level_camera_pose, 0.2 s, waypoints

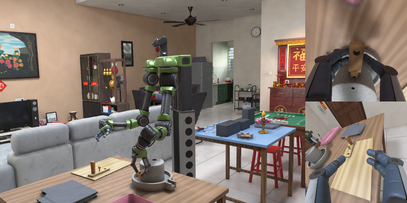R -411 515 2059, -18 37 -91, -88 36 32, 50, tips 0 -34 146, 12 33 147, -12 33 147. L -83 577 1483, 4 100 -3, -89 5 45, 26, tips 0 22 145, 12 -21 146, -12 -21 146. Base. Camera 1502, 0 12 99, 100 3 0
R397629765482537409412536532050t500500500i500500500m500500500 L479644621504600497411505545026t500500500i500500500m500500500 B500500500

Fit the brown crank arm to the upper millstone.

R397629765481537409412536532050 L480644622504600498411505545011t500477491i500521492m500521492
